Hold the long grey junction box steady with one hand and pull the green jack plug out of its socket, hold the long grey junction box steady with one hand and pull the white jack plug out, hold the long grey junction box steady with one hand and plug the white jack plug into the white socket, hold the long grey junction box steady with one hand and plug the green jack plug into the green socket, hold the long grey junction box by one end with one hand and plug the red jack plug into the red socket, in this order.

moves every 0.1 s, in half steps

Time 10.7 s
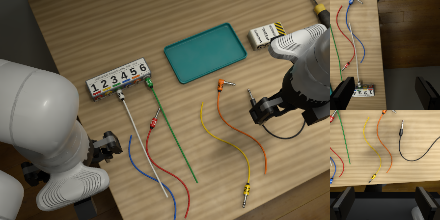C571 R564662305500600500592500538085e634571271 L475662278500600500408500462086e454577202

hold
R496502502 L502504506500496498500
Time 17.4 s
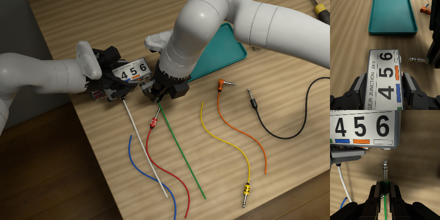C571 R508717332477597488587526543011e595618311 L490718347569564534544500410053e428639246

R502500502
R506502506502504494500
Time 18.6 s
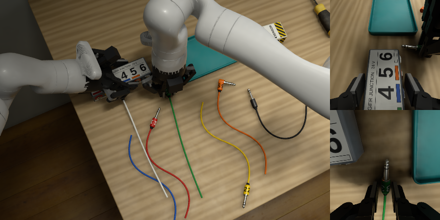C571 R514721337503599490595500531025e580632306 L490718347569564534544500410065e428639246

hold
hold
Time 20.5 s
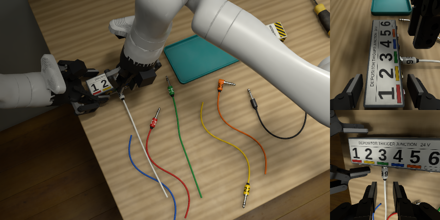C571 R489707334474596488586529542024e577634304 L472718338569564534543501410066e420639238

hold
R500500500
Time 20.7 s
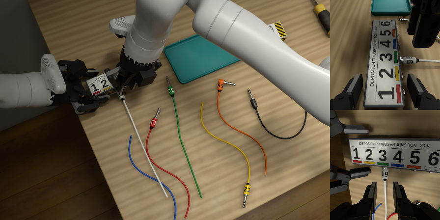C571 R489707334474596488586529542024e578633304 L472718338569564534543500410066e420639238

R496512498
R490534497
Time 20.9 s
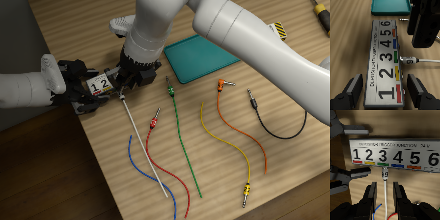C571 R489707334474596488586529542024e578634304 L472718338569564534543501410066e420639238

R487552493498500500497
R487552493500500500500
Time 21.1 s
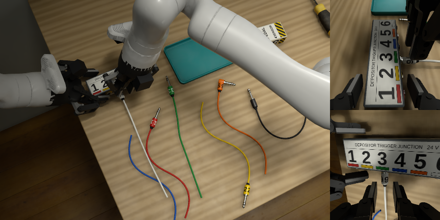C571 R487713333474596487586529542024e576637304 L472718338569564534543500410066e420639238

R490532497
R494514496
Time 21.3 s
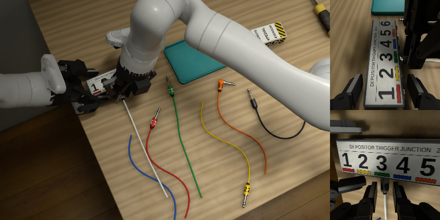C571 R486717333474596487586529542021e576639304 L472718338569564534543500410066e420639238

hold
hold
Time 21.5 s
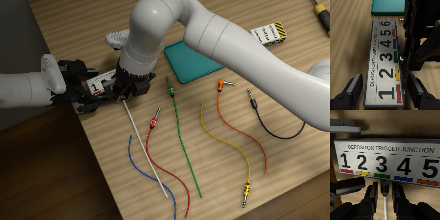C571 R486718333474596487586529542022e576639304 L472718338569564534543500410066e420639238

R500500500500500500479 L500502500498500500460
L500502500498500500460
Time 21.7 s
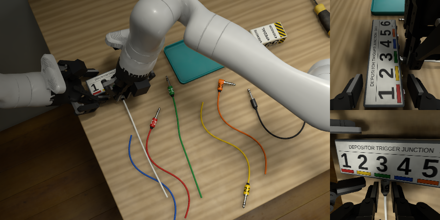C571 R486717333474596488586529542014e576639304 L472718338569564533543500410066e420639238

L500500500500500500460
hold
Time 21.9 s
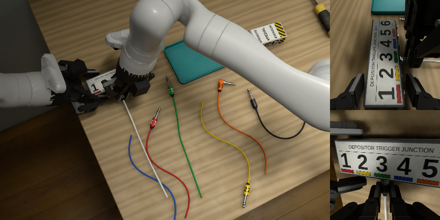C571 R486717333474596488586529542011e576639304 L472718338569564533543500410056e420639238

L500500500500500500460
L500500500500498500490
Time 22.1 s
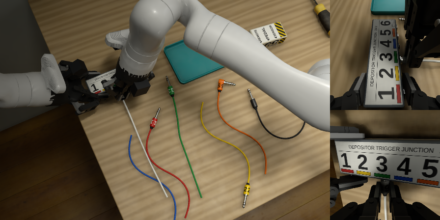C571 R486718333474596488586529542011e576638304 L472718338569564533543500410053e420639238

L500500500500498500490
R500500500 L500500500500500500490
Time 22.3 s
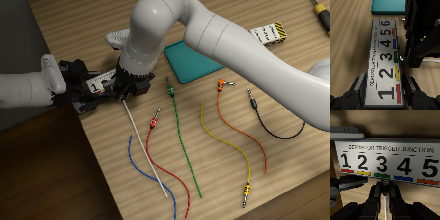C571 R486717333474596488586529542011e576639304 L472718338569564534544500410053e420639238

hold
hold
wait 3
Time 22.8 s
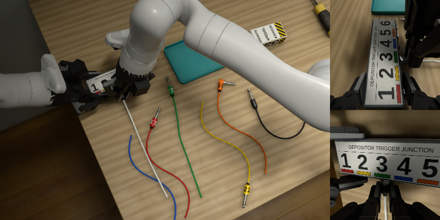C571 R486718333474596488586529542011e576639304 L472718338569564533544500410053e420639238

R504500494498500500500 L498500504500498500500
R507500485 L496500506500496500500
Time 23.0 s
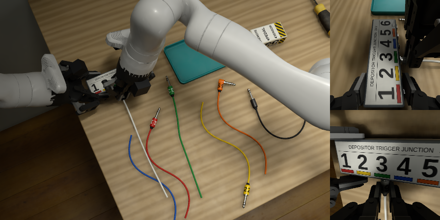C571 R487717333474596487586529542011e576638304 L473718338569564533544500410053e420639238

R508500477496500498500 L493500511
R510500467 L487500513502494500500
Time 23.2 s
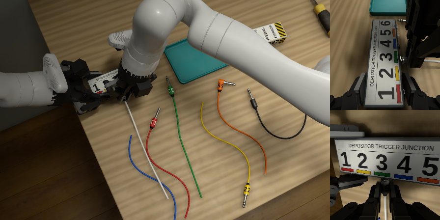C571 R487717332474596487587529541011e577636305 L473718338569564532543499410053e421639238

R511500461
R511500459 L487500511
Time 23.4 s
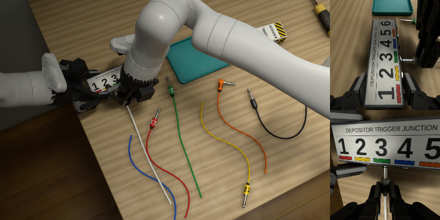C571 R489717327474596486586529541011e580632305 L472718340568564535545500411053e420640238

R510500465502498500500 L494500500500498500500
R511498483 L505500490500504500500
